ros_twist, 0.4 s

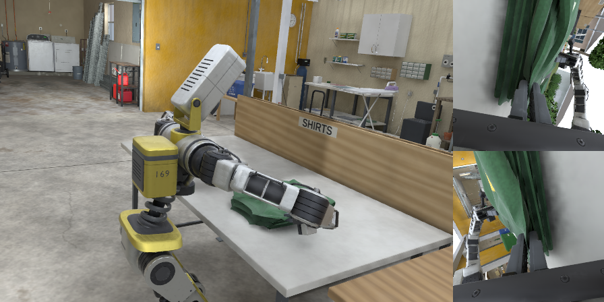R 401 -150 856, -4 92 -39, 2 -39 -92, 6. L 383 163 864, 5 -92 -39, 2 -39 92, 6. Base. Camera -463 -1200 1465, 47 84 -27, 88 -46 8

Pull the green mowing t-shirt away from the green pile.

right_twist: {linear: {x: 0.000, y: 0.000, z: 0.006}, angular: {x: 0.03, y: 0.00, z: 0.00}}
right_gripper: {position: 0.006}
left_twist: {linear: {x: -0.001, y: -0.001, z: 0.004}, angular: {x: -0.03, y: 0.00, z: 0.00}}
left_gripper: {position: 0.006}
cmd_vel: {linear: {x: 0.000, y: 0.000}, angular: {z: 0.000}}
